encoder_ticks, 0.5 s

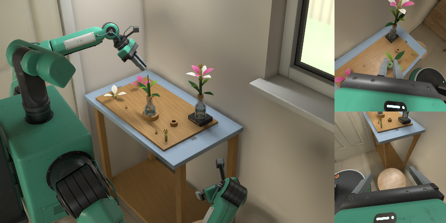R joints 17 31 -11 113 -104 82 -54, 545 -173 93, 22 75 -62, 97 -16 16, 110. L joints 67 79 -58 94 -74 65 -31, 622 481 253, 47 -43 -77, -68 -74 -1, 16. Torso joints 590. Base. Camera -153 -1129 1209, 40 73 -56, 86 -50 -3
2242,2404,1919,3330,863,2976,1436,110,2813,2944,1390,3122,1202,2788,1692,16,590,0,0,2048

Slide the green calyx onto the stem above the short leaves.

2242,2404,1919,3330,863,2976,1436,110,2809,2964,1390,3162,1192,2773,1732,0,590,0,0,2048
